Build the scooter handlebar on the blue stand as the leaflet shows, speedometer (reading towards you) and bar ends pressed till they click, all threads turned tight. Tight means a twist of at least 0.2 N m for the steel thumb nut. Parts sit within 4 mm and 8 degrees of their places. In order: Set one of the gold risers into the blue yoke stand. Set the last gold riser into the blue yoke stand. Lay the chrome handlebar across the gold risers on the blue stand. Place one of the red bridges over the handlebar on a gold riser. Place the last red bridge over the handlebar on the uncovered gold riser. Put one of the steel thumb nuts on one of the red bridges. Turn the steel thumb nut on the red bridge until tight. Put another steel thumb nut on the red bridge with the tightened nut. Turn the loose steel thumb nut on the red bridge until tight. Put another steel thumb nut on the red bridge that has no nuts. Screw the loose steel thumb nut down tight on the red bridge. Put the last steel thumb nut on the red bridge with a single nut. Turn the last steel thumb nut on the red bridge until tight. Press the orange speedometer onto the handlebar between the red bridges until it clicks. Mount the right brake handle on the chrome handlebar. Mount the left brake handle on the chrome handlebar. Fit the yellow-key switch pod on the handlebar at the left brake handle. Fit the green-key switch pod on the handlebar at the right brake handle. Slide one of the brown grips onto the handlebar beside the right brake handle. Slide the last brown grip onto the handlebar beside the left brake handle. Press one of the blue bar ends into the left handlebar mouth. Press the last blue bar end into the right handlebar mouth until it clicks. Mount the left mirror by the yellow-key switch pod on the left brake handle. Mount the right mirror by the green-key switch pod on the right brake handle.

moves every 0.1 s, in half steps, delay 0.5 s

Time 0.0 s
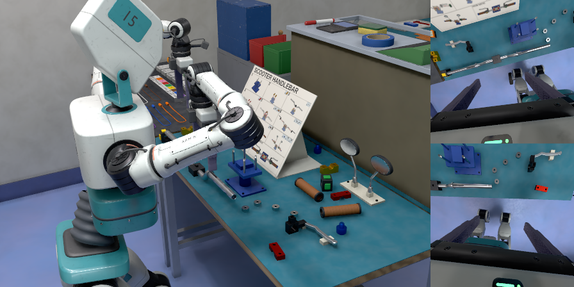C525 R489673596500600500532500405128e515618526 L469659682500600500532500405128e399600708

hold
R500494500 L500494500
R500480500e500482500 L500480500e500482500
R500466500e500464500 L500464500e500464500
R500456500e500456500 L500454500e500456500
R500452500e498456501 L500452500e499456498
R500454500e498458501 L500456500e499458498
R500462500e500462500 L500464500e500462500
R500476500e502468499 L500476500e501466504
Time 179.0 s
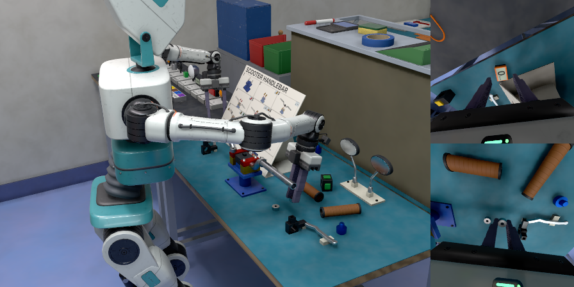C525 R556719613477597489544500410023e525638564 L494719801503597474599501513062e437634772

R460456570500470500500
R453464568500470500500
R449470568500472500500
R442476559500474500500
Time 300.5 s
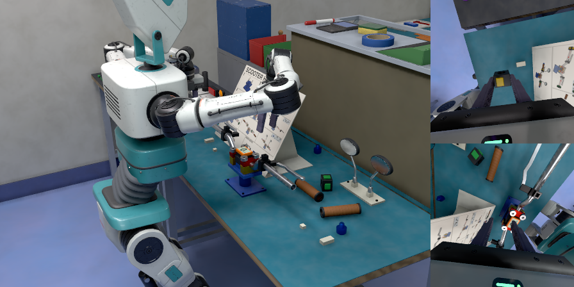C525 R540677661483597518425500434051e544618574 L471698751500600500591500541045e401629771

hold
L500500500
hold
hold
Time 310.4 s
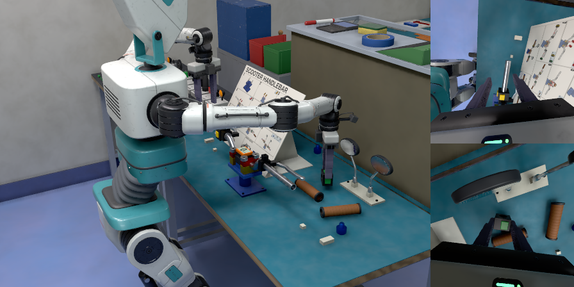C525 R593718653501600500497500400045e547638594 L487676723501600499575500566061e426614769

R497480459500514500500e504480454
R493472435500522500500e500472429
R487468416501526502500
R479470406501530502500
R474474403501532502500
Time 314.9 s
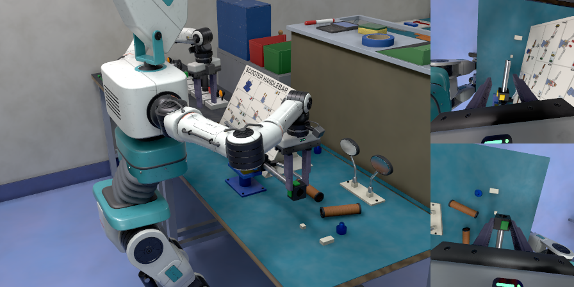C525 R557694587501600498410500456045e517632525 L487676723501600499575500566061e427614769

R500504500
hold
R503504501
hold
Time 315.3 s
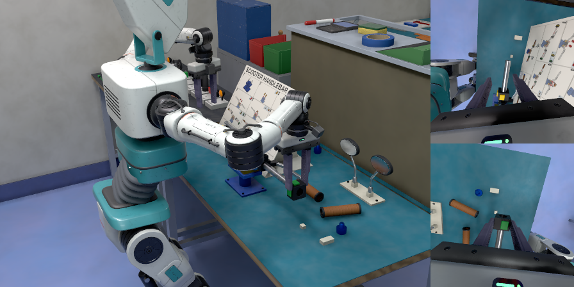C525 R557694587501600499410500456045e516632524 L487676723501600499575500566061e427614769

R503502501
hold
R501502502
R499502503
hold
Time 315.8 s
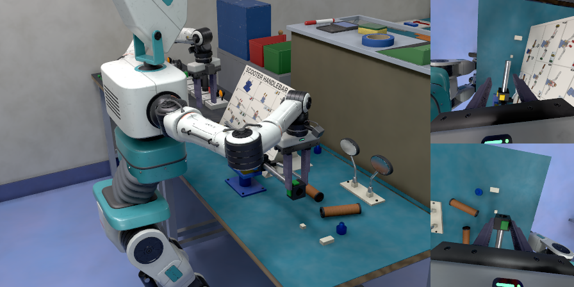C525 R556694587500600499410500456045e516632524 L487676723501600499575500566061e427614769

hold
hold
R499502503
R499502504
R498502507500502500500
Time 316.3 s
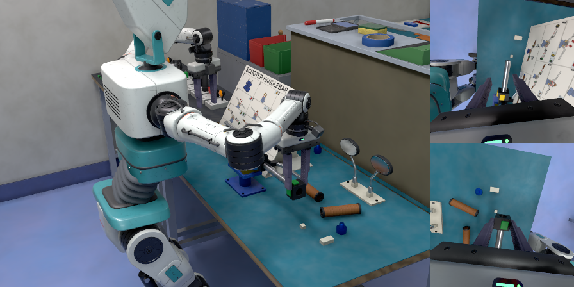C525 R556694588501600499410500456045e517632525 L487676723501600499575500566061e427614769

R498502507
hold
hold
R500502500500500500500
hold
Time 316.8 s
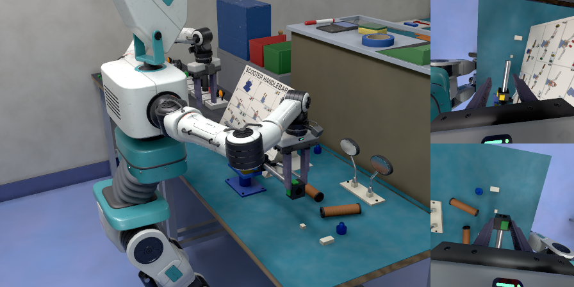C525 R556694589500600499410500457045e517632525 L487676723501600499575500566061e427614769

R499502504
R492502520
R484502535
R476502550
R471502560
R469502565
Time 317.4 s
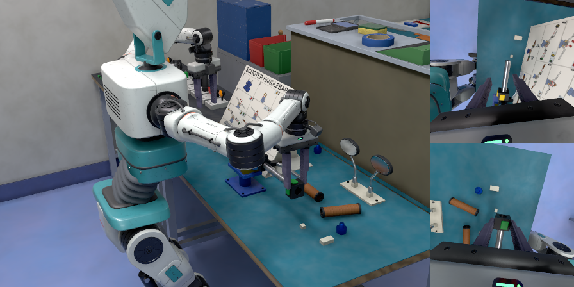C525 R556694589500600499410500457045e517632525 L487676723501600499575500566061e427614769

R469502565
R471504564e538486544
R471504564e537482549
R472504562
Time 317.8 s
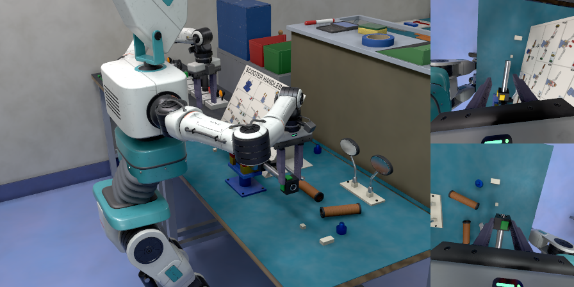C525 R551694599501600499410500457045e523630530 L487676723501600499575500566061e427614769

R475504557
R480504542
R486504528
R490504520
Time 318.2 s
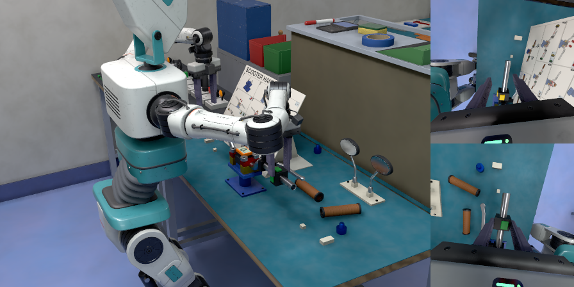C525 R544694613500600499410500457045e531627540 L487676723501600500575500566061e427614769

R493504517
R495504510501500502500
hold
hold
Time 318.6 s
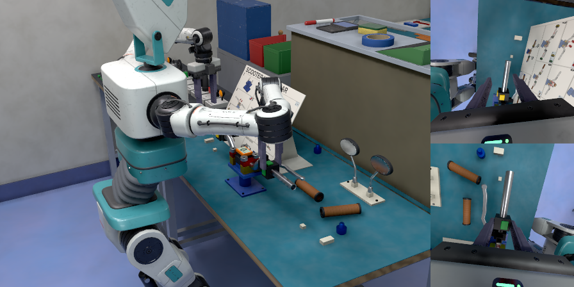C525 R540694623501600499410500457045e537626548 L487676723501600499575500566061e427614769

hold
R501500502500500500500
hold
hold
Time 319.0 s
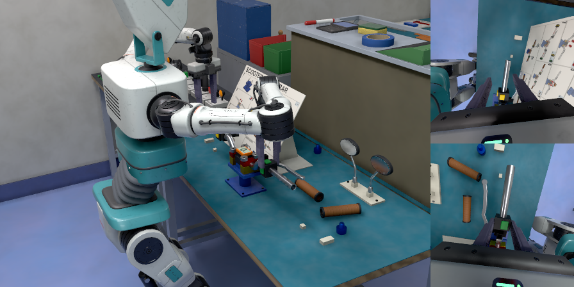C525 R539694624501600499410500457045e538626550 L487676723501600500575500566061e427614769

hold
R500500500500500500500
hold
hold
hold
R500500500500500500516
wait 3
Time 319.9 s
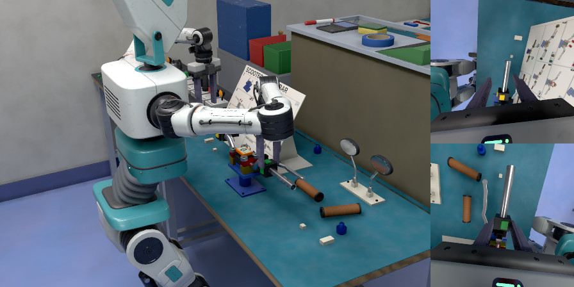C525 R539694624501600499410500457045e538626550 L487676723501600499575500566061e426614769

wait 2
R500496500
R499480503503500501500
R503462503503504501494
R520450498500518500500
R539452491498532501500
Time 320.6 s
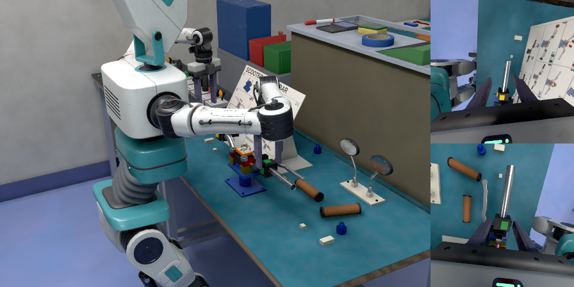C525 R539694624501600499410500457061e538626550 L487676723501600499575500566061e427614769

R558472485500548500500
R569496479500560500500
R568512477500566500500
R565520481500566500500
